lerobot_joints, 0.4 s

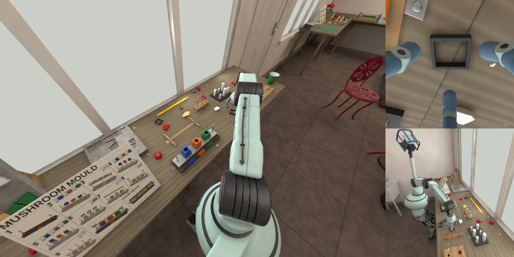R joints 61 69 42 6 65 -144, 323 -612 44, 0 -1 -100, 15 99 -1, 69, tips 0 -43 147, 37 21 147, -37 21 146. Torso joints 298. Base. Camera 24 155 725, 44 -45 -78, -72 -70 0
{"j1.pos": 60.7, "j2.pos": 69.3, "j3.pos": 42.1, "j4.pos": 5.9, "j5.pos": 65.3, "j6.pos": -144.2, "grip.pos": 48, "thumb_x.pos": 0.0, "thumb_y.pos": -42.5, "thumb_z.pos": 146.8, "index_x.pos": 36.8, "index_y.pos": 21.0, "index_z.pos": 147.0, "middle_x.pos": -36.7, "middle_y.pos": 20.9, "middle_z.pos": 146.5, "t1.pos": 298.4, "forward.pos": 0.0, "left.pos": 0.0, "turn_left.pos": 0.0}

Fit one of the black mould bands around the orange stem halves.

{"j1.pos": 60.5, "j2.pos": 71.9, "j3.pos": 40.8, "j4.pos": 6.0, "j5.pos": 63.9, "j6.pos": -144.1, "grip.pos": 48, "thumb_x.pos": 0.0, "thumb_y.pos": -42.6, "thumb_z.pos": 146.8, "index_x.pos": 36.9, "index_y.pos": 20.8, "index_z.pos": 146.9, "middle_x.pos": -36.9, "middle_y.pos": 20.9, "middle_z.pos": 146.4, "t1.pos": 298.4, "forward.pos": 0.1, "left.pos": -0.1, "turn_left.pos": 0.0}
